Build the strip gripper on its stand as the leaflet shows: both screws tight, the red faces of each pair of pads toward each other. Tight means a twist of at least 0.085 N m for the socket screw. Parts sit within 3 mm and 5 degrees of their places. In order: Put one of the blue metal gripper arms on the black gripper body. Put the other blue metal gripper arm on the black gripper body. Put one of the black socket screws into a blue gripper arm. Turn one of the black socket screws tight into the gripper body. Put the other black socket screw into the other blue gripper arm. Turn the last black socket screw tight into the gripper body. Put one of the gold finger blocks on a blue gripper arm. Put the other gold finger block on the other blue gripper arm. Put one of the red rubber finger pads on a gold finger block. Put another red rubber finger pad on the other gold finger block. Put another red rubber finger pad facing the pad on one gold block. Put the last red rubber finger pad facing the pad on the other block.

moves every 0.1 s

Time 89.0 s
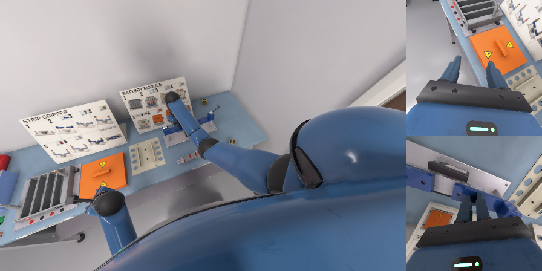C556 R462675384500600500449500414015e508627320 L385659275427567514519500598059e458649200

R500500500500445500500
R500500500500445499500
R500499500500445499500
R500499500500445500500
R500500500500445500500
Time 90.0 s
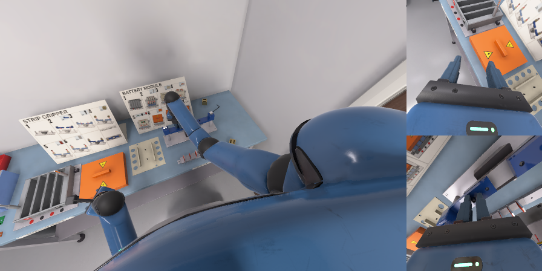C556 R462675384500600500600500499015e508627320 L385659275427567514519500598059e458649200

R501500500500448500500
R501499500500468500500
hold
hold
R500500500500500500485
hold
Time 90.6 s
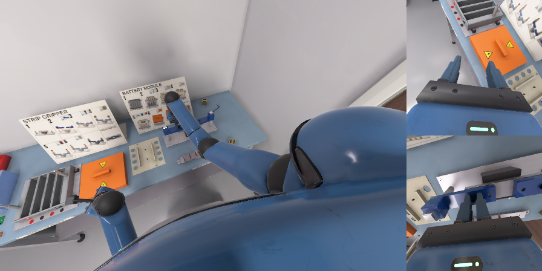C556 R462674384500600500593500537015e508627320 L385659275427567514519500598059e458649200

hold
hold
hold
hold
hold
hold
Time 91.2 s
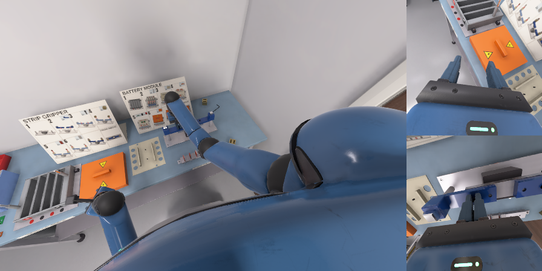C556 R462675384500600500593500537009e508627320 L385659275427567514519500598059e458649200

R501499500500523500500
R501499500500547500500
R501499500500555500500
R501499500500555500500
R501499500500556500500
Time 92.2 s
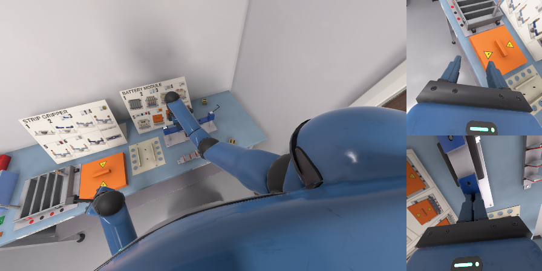C556 R462675384500600500515500401009e508627320 L385659275427567514519500598059e458649199

R501499500500556500500
R501499500500556500500
R501499500500555500500
R501499500500555500500
R501499500500555500500
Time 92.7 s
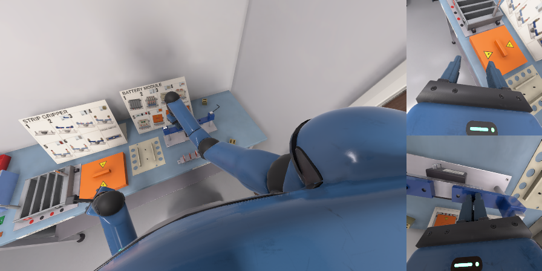C556 R462675384500600500422500438009e508627320 L385659275427567514519500598059e458649199

R501499500500555500500
R501499500500555500500
R501499500500555500500
R501499500500556500500
R501499500500555500500
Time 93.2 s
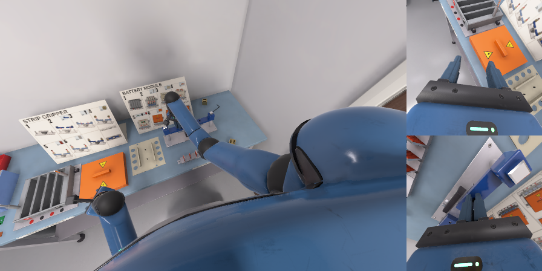C556 R462675384500600500407500537009e508627320 L385659275427567514519500598059e458649199

R501499500500555500500
R501499500500555500500
R501499500500555500500
R501499500500555500500
R501499500500555500500
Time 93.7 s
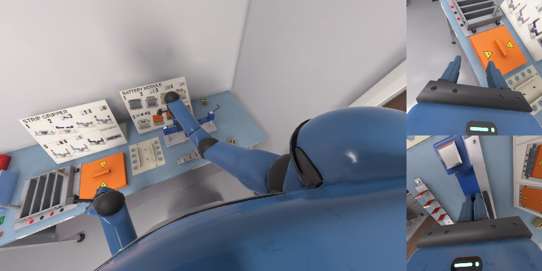C556 R462675384500600500475500597009e508627320 L385659275427567514519500598059e458649199

R501499500500555500500
R501499500500555500500
R501499500500552500510
R501499500500532500507
R501499500500511500500
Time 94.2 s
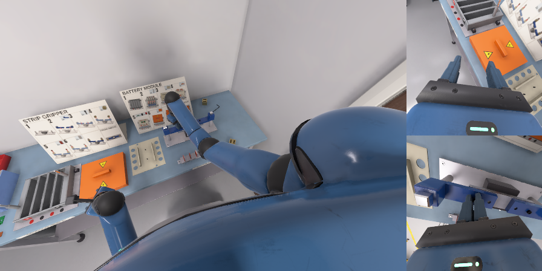C556 R462675384500600500568500573014e508627320 L385659275427567514519500598059e458649199

hold
hold
hold
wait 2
R500499500
hold
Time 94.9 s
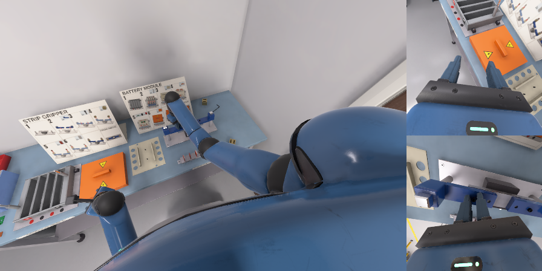C556 R462674384500600500569500572016e508627320 L385659275427567514519500598059e458649199

hold
R500500500500477500500
R500500500500454500500
R500500500500446500500
R500500500500445500500
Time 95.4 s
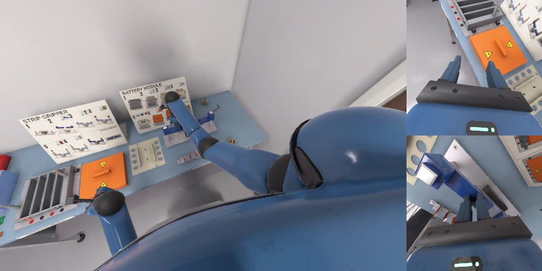C556 R462675384500600500511500599016e508627320 L385659275427567514519500598059e458649199

R500499500500445500500
R500499499500445500500
R500500499500444500500
R500500500500445500500
R500500500500445500500
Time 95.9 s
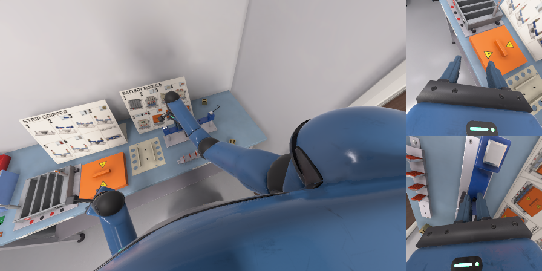C556 R462674384500600500420500560016e508627320 L385659275427567514519500598059e458649200

R500499500500445500500
R500500500500445500500
R500500500500445500500
R500500500500445500500
R500499500500444500500
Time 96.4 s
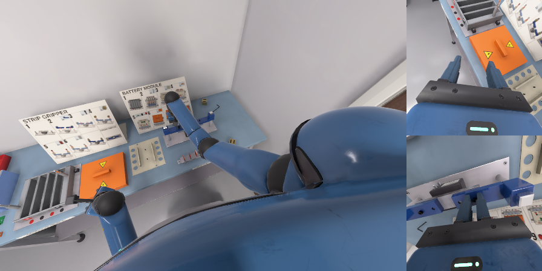C556 R462675384500600500408500460016e508627320 L385659275427567514519500598059e458649199

R500499500500445500500
R500500500500445500500
R501500500500445500500
R501500500500445500500
R500500499500445500500
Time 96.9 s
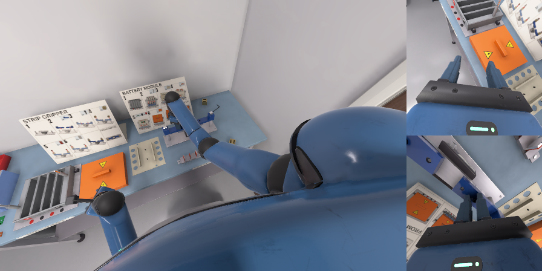C556 R462675384500600500489500401016e508627320 L385659275427567514519500598059e458649199

R500499499500445500500
R500499500500445500500
R500500500500445500500
R500500500501445500500
R500500500501445500500
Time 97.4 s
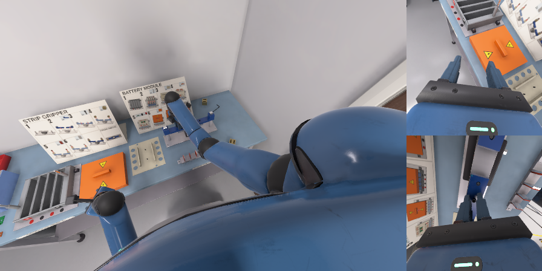C556 R462675384500600500580500440016e508627320 L385659275427567514519500598059e458649199

R500500500500445500500
R500499500500445500500
R500499500500445500500
R500500500500448500500
R500500500500468500500
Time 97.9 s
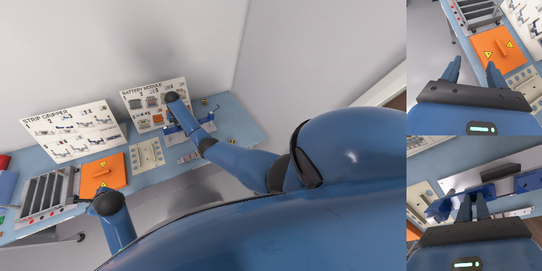C556 R462675384500600500594500534016e508627320 L385659275427567514519500598059e458649199

R500500500500489500500
hold
R500499500500500500485
hold
hold
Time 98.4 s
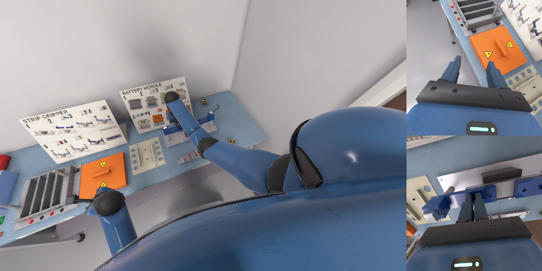C556 R462674384500600500593500538009e508627320 L385659275427567514519500598059e458649200

R501500500
hold
hold
R501500500500523500500
R501500500500547500500
R501500500500555500500
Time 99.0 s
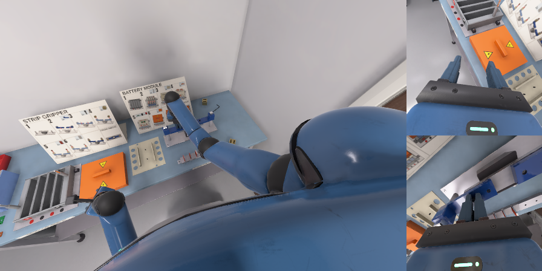C556 R462674384500600500600500493009e508627320 L385659275427567514519500598059e458649200

R501500500500555500500
R501500500500555500500
R501500500500555500500
R501500500500555500500
R501500500500555500500
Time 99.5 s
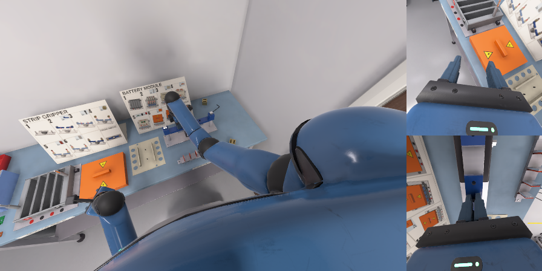C556 R462674384500600500544500410009e508627320 L385659275427567514519500598059e458649200

R501500500500555500500
R501500500500555500500
R501500500500555500500
R501500500500555500500
R501500500500555500500
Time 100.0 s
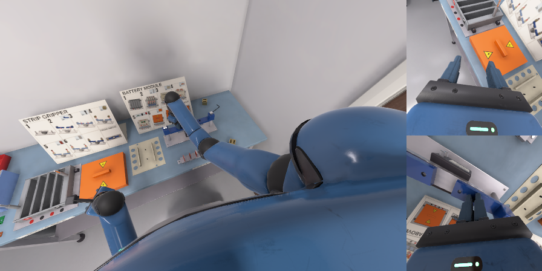C556 R462674384500600500445500417009e508627320 L385659275427567514519500598059e458649200

R501500500500555500500
R501500500500556500500
R501499500500555500500
R501499500500555500500
R501499500500555500500
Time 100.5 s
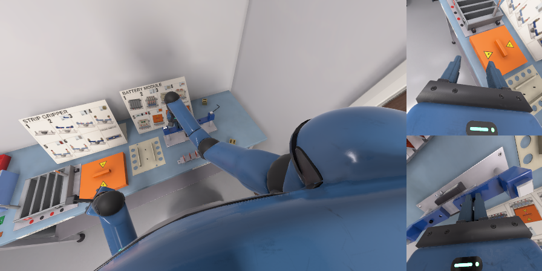C556 R462674384500600500400500506009e508627320 L385659275427567514519500598059e458649199

R501499500500555500500
R501499500500556500500
R501499500500556500500
R501499500500555500500
R501499500500555500500
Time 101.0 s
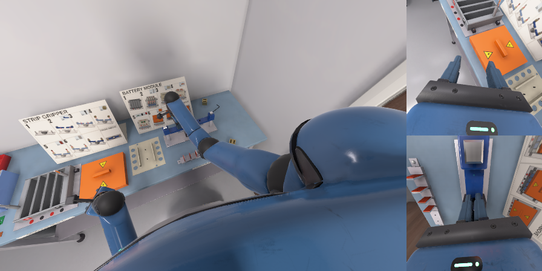C556 R462675384500600500455500589009e508627320 L385659275427567514519500598059e458649199

R501499500500555500500
R501499500500555500500
R501499500500555500500
R501499500500555500500
R501499500500552500510
